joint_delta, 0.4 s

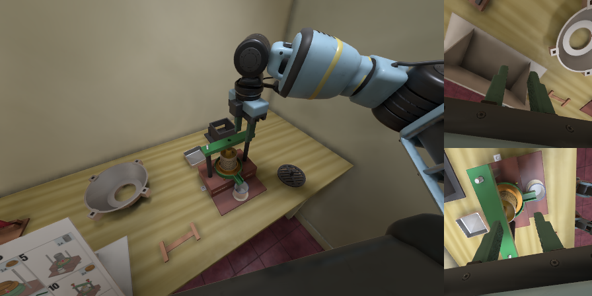R joints 126 33 -89 93 99 -97 -46, 523 -157 280, 0 0 -100, -95 -30 0, 46. L joints 138 83 -92 112 -80 108 66, 390 459 312, 0 0 -100, 59 -81 -1, 30. Torso joints 421. Base. Head -12 45. Camera 187 -18 571, 69 -15 -71, -21 -98 0

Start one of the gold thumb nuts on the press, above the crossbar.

R501499500501500500502500 L500502500501500500499500 B488525495 E501500
